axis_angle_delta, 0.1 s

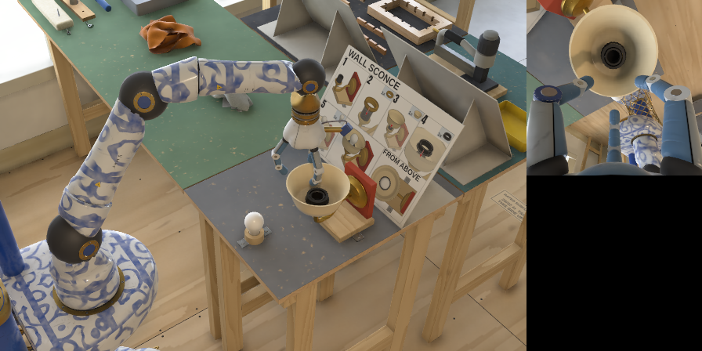R 561 -129 222, 0 0 -100, -91 -42 0, 67, tips 0 -41 146, 36 21 147, -35 21 146. Base. Camera -164 -1002 1266, 42 60 -69, 82 -58 0

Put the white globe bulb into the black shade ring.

position: -3.6 2.0 0.3; rotation: 0.01 0.01 1.00 24.5; gripper: 6.8; index: 0.0 0.0 0.0; middle: 0.0 0.0 0.0
base: 0.0 0.0 0.0
